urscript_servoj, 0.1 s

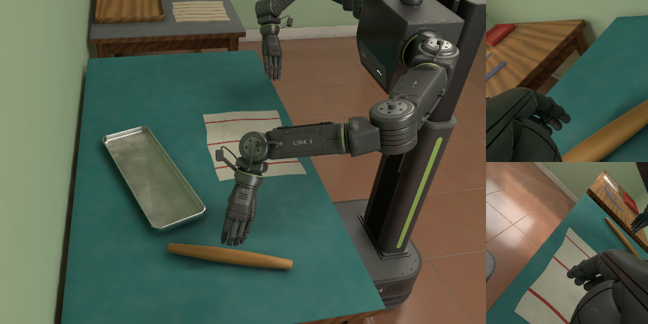R joints 75 80 -84 127 110 -58 -50, 361 -215 145, 0 0 -100, 3 100 0, 81, tips 13 -10 103, 18 89 104, 3 90 105, -11 90 102, -24 88 86. L joints 87 51 -104 73 56 -69 107, 628 426 95, 14 -11 -98, -35 -94 5, 64, tips 13 -1 105, 18 -78 106, 3 -78 105, -10 -78 102, -23 -78 91. Torso joints 693. Base. Camera 777 1151 895, -18 -75 -63, -98 20 4
servoj([1.3031, 1.3899, -1.4632, 2.2190, 1.9162, -1.0074, -0.8668]) # right
rq_move(0) # right
set_thumb([0.013, -0.010, 0.103]) # right
set_index([0.018, 0.089, 0.104]) # right
set_middle([0.003, 0.090, 0.105]) # right
set_ring([-0.011, 0.090, 0.102]) # right
set_little([-0.024, 0.088, 0.086]) # right
servoj([1.5123, 0.8937, -1.8130, 1.2662, 0.9752, -1.2087, 1.8618]) # left
rq_move(52) # left
set_thumb([0.013, -0.001, 0.105]) # left
set_index([0.018, -0.078, 0.106]) # left
set_middle([0.003, -0.078, 0.105]) # left
set_ring([-0.010, -0.078, 0.102]) # left
set_little([-0.023, -0.078, 0.091]) # left
set_torso([0.693])
set_base([0.000, 0.000, 0.0000])

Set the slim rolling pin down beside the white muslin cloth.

set_thumb([0.013, -0.006, 0.104]) # right
set_index([0.018, 0.085, 0.105]) # right
set_middle([0.003, 0.085, 0.105]) # right
set_ring([-0.011, 0.085, 0.102]) # right
set_little([-0.024, 0.085, 0.088]) # right
servoj([1.5078, 0.8918, -1.8133, 1.2620, 0.9737, -1.2038, 1.8626]) # left
rq_move(61) # left
set_thumb([0.013, -0.003, 0.105]) # left
set_index([0.018, -0.076, 0.106]) # left
set_middle([0.003, -0.075, 0.105]) # left
set_ring([-0.010, -0.075, 0.102]) # left
set_little([-0.023, -0.076, 0.092]) # left
set_base([0.000, 0.000, 0.0002])
